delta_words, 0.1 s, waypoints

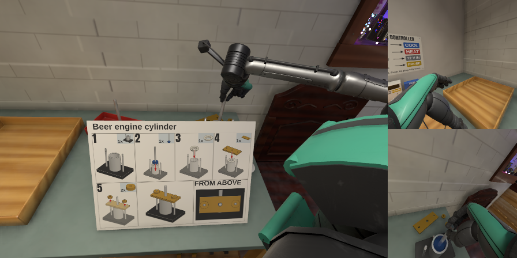R 124 323 543, -17 95 26, 65 -9 76, 1, tips 15 37 124, 24 51 125, 5 56 125, -11 43 56, -22 42 51. L -479 352 85, -9 67 73, 87 41 -27, 96, tips 15 12 123, 21 -106 124, 4 -106 125, -13 -107 122, -28 -104 102. Base. Head -41 37. Camera 555, 4 66 75, 100 -6 0

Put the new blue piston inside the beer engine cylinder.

R left 3 down 44 near 2 tipaway 0 close 1t499514495i498496498m500490495r500500500l501499501 L right 0 tipaway 0 B500500500 E501500
